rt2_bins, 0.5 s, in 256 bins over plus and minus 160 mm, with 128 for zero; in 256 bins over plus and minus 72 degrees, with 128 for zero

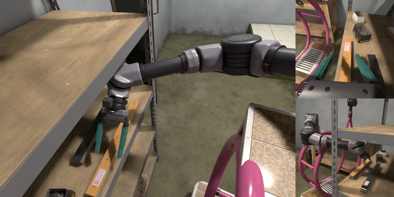R 80 538 69, -77 -18 -61, -21 98 -1, 70. Camera -80 273 560, 61 37 -70, 45 -89 -7

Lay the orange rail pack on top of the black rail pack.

0 123 133 129 128 130 126 32
